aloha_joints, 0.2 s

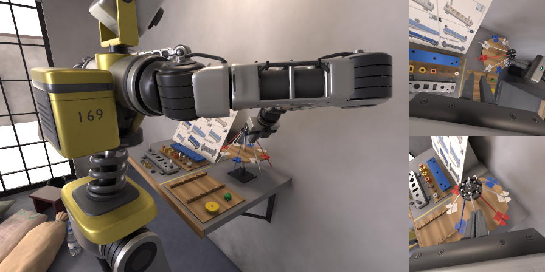R joints 100 53 -114 108 -84 36 -8, 487 -133 187, 31 51 -80, 86 -52 1, 2. L joints 105 48 -90 111 -79 74 56, 445 114 318, 21 -34 -92, -17 -94 31, 14. Torso joints 465. Base. Camera -196 -496 454, 70 64 -32, 68 -73 3
[1.833, 0.843, -1.565, 1.933, -1.372, 1.284, 0.973, 0.13, 1.747, 0.924, -1.993, 1.885, -1.469, 0.634, -0.146, 0.02, 0.465, 0.000, 0.000, 0.000]

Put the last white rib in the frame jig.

[1.833, 0.843, -1.564, 1.933, -1.372, 1.284, 0.972, 0.13, 1.708, 0.941, -1.989, 1.886, -1.479, 0.571, -0.169, 0.00, 0.465, 0.000, 0.000, 0.000]
